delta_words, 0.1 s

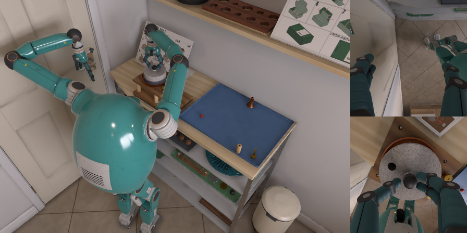R -128 982 1345, 0 100 0, 99 0 -10, 28, tips 0 -23 145, 12 22 146, -12 22 146. L -510 959 1250, 1 100 0, 70 -1 -72, 126, tips 0 75 145, 12 -74 147, -12 -74 147. Base. Camera 1198, 0 73 69, 100 0 0

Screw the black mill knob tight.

R near 1 ccw 28 open 2t500499501i500501500m500501501 L right 0 B500500500
